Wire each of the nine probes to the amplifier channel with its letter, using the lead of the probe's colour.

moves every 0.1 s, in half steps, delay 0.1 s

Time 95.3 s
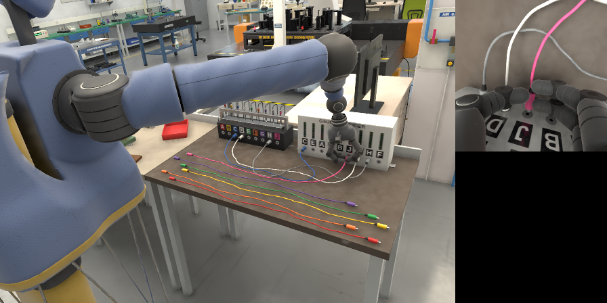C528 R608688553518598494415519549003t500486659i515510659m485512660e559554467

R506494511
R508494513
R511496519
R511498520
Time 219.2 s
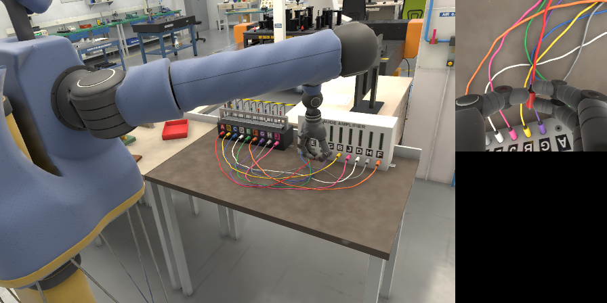C528 R575676548507600503438502578004t500486659i515510659m485514661e562544449

R524506577500464500500e488508581
R525524567500464500500t500517489i500488493m500484491e486514581
R522538553500470500500
R518542538500476500500t500518488i500487493m500483491
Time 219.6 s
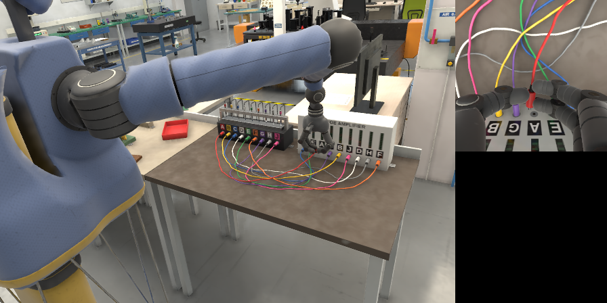C528 R580680564504600504419501559004t500486659i515510660m485514661e559546466

R512532522502484498500
R505514505t500519487i500486492m500482490
hold
R496494499t500520486i500485491m500481489
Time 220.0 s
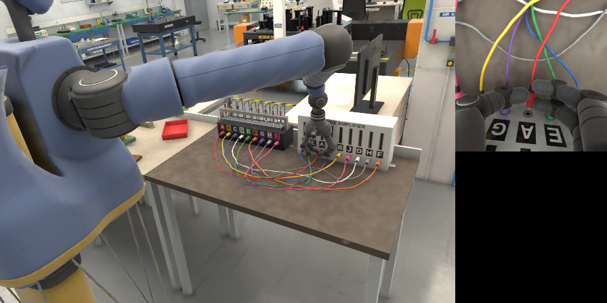C528 R583686568504600505414501551004t500486659i515510660m485514661e558548469

hold
hold
R503502506502504500500t500521485i500484490m500480488
R505504509502506502500
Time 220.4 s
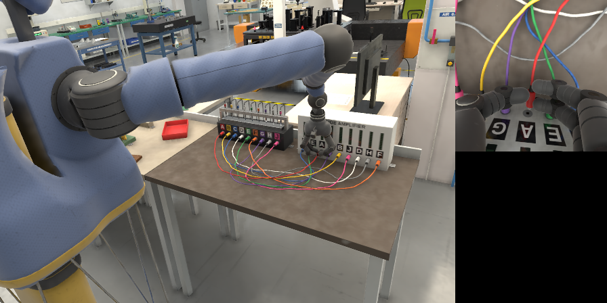C528 R582686569505600505414501551004t500486659i515510660m485514661e558549469

R506504511502506502500t500522484i500483490m500479488
R506502511
R504500510
R504500510t500524483i500482489m500478487
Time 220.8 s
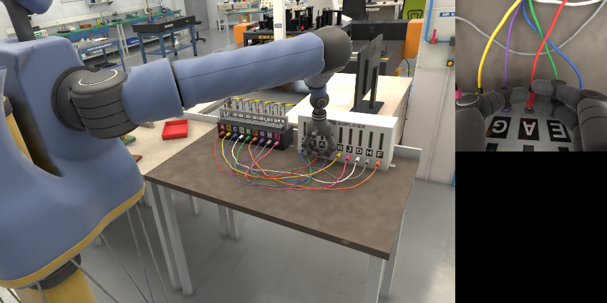C528 R584687571504600507416499554004t500486659i515510660m485513661e558550470

R506502511502500498500
R508502515503500495500
R511502519t500525481i500481487m500476485
R514502522
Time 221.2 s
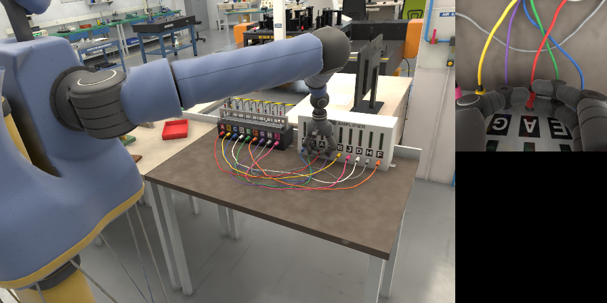C528 R585687572505600508416500554003t500486660i515510660m485513662e557551472

hold
Rt500526480i500480487m500475484
hold
hold
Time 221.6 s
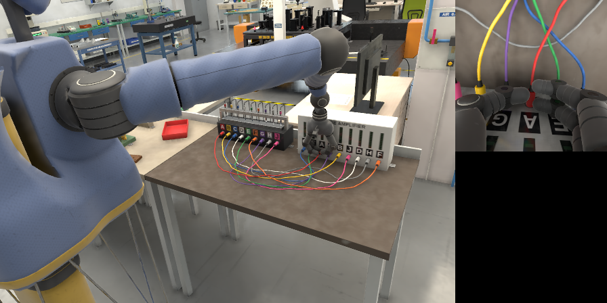C528 R586687573505600508416500554003t500486660i515510660m485513662e557551472

R503504506
R498502500m500476485
R498502498t500519486i500486491m500482489
R496500501t500506494i500498497m500494495
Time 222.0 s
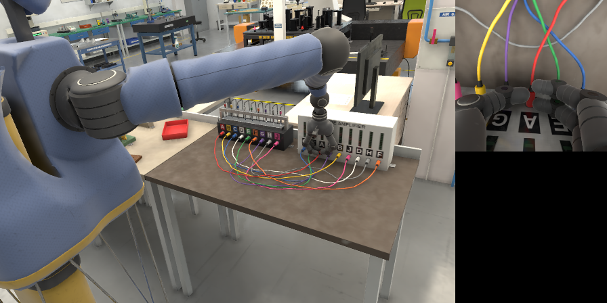C528 R586687573505600508416500554003t500486660i515510660m485513662e558551471

Rt500496499i500506500m500503498
Rt500495499i500507500m500504498
R498500500t500495499i500508501m500505499
Rt500495500i500504501m500504500
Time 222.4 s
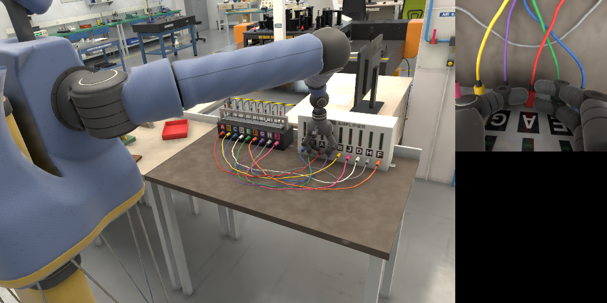C528 R585687573506600508416501554010t500483658i515516660m485516660e558551472

R497496496t500494500i500503500m500505500
R495478495t500486502i500508500m500512500e500490498
R493456491t500486502m500512500e502480488
R482428478t500494500m500506500e505464469
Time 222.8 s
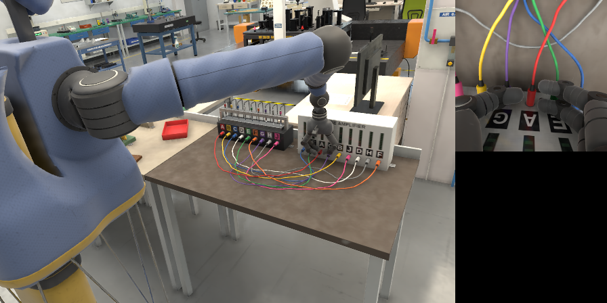C528 R585683572506600508416500554031t500471659i515523660m485525660e558548469

R470410462t500501499e507454454
R459414444498500502500t500499499i500506499m500503500e508458438
R451426433e508466434
R444438424496500503500
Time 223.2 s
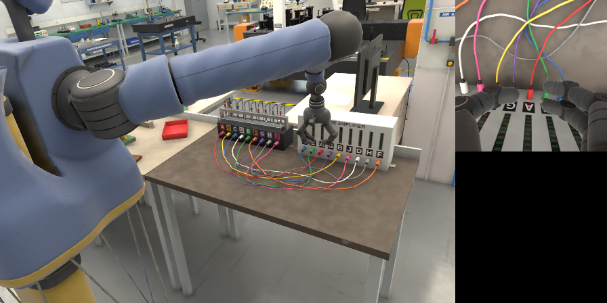C528 R578666561505600508416500554037t500469658i515529660m485529660e560538455

R441448420494500503500i500502500
R438452417
R439454420495500505500e501482431
R449460433
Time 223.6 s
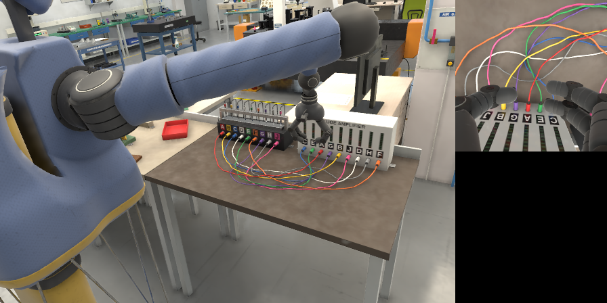C528 R566656545504600506416500554040t500468658i515531660m485530660e561533438

R462470451
R477484471496500503500
hold
hold
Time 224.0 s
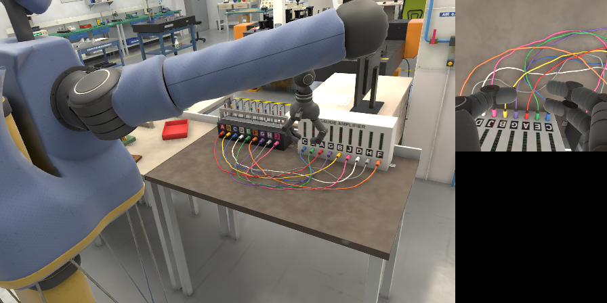C528 R561652538503600505416500554040t500468658i515531660m485530660e561532431

hold
hold
hold
hold
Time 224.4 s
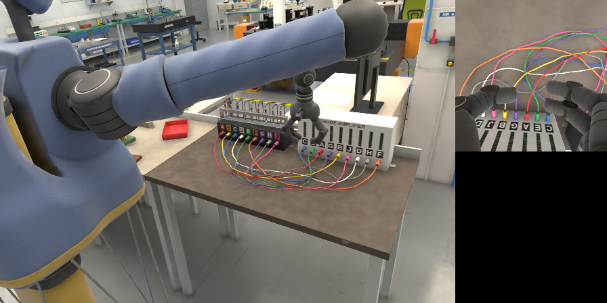C528 R561652538503600505416500554040t500468658i515531660m485530660e561532432

hold
hold
hold
hold
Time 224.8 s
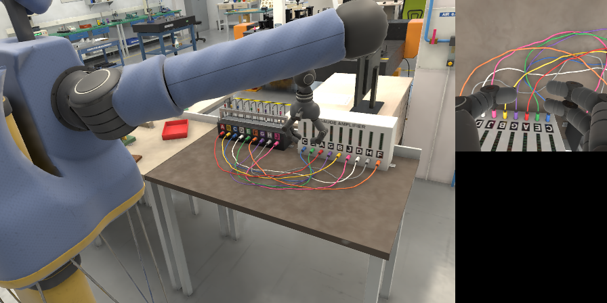C528 R561652538503600504416500554040t500468658i515531660m485530660e561532432

hold
hold
hold
hold
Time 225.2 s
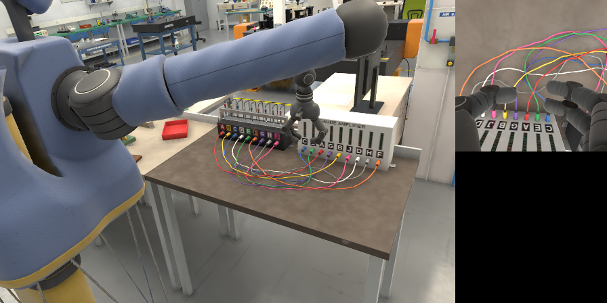C528 R561652538503600504416500554040t500468658i515531660m485530660e561532432

done
